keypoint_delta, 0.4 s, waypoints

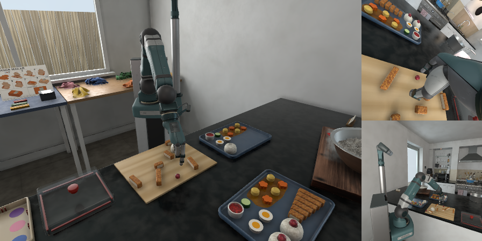R -13 443 646, 1 100 6, 25 6 -97, 39, tips 15 10 124, 15 83 125, 7 44 74. Base. Camera 523, -1 42 91, 100 1 0

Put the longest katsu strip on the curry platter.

R412502450525497511500501499t500500500i500500500m500500500 B500500500
